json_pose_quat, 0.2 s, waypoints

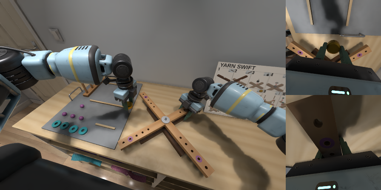R 573 -127 22, -16 18 -97, -73 -68 0, 40. L 495 167 122, 1 0 -100, 98 -20 1, 40. Base. Head 14 43. Camera 198 20 488, 71 17 -68, 24 -97 0
{"right": {"position": [0.573, -0.127, 0.022], "rotation": [0.049, -0.910, 0.397, 0.110], "gripper": 0.040}, "left": {"position": [0.495, 0.167, 0.122], "rotation": [0.004, 0.775, 0.632, 0.002], "gripper": 0.040}, "base": [0.000, 0.000, 0.000], "head": [0.240, 0.748]}

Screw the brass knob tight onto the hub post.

{"right": {"position": [0.573, -0.127, 0.023], "rotation": [0.049, -0.911, 0.395, 0.110], "gripper": 0.038}, "left": {"position": [0.492, 0.109, 0.123], "rotation": [0.006, 0.775, 0.632, 0.001], "gripper": 0.030}, "head": [0.237, 0.746]}
